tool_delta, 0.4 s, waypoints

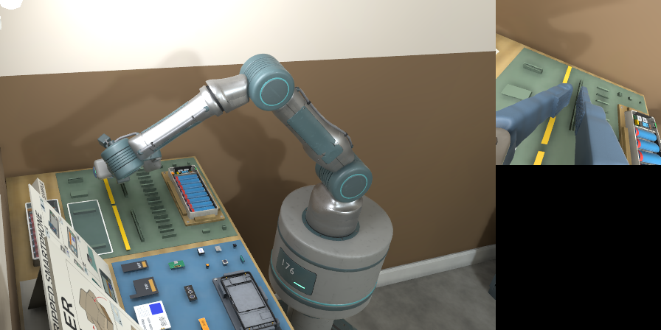R -247 893 1254, -20 65 73, 91 -15 38, 12. Base. Camera 958, 7 55 83, 99 -13 0

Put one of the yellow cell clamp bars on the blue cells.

R496482507499510501500 B500500500
